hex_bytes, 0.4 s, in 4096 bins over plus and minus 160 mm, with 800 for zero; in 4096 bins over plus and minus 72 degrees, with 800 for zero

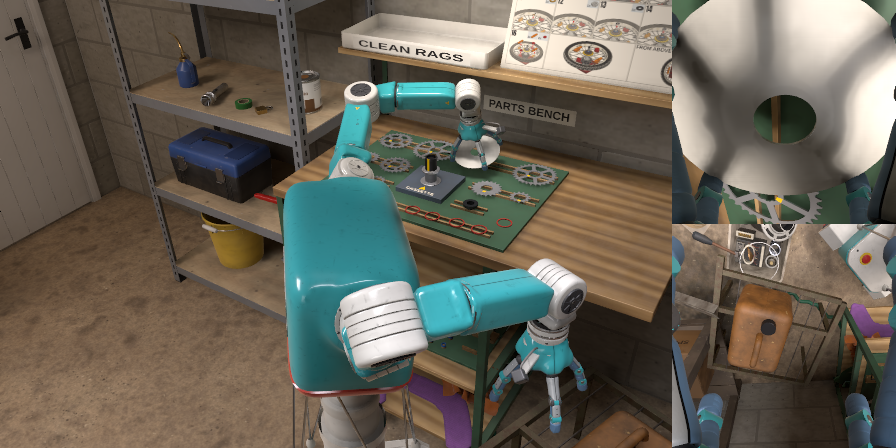R 271 822 719, 0 100 0, -9 0 100, 126, tips 0 -73 123, 72 0 123, 0 72 123, -72 0 123. L 351 888 1699, 19 94 27, 18 24 -95, 126, tips 0 75 122, 74 0 122, 0 -71 123, -72 0 123. Base. Camera 1824, -4 55 83, 100 7 0

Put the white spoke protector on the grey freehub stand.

8008008008008008000008008008008008008008008008008008008005588A949176C76980110E8008008007F980D8068007F37F87FA80D7F5800800800
